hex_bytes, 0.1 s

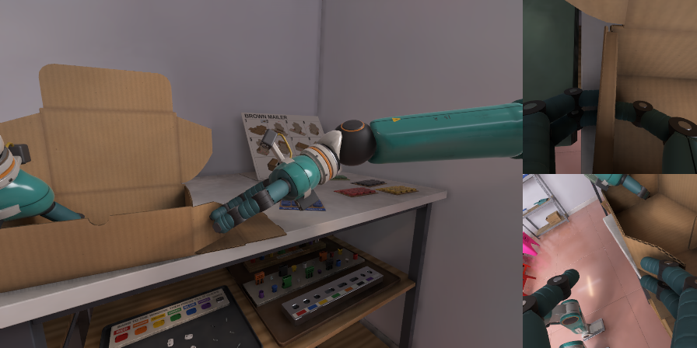R -50 114 281, -84 42 -34, -20 34 92, 69, tips 0 -44 145, 12 42 146, -12 43 145. L -336 160 313, -26 79 56, 92 3 39, 4, tips 0 9 127, 12 -12 130, -12 -12 130. Base. Camera 955, 0 18 98, 100 0 0

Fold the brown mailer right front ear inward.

87086E8A57F77E1887728800800800800800800800800800800800800800800800FFF800800800800800800800800800800800800
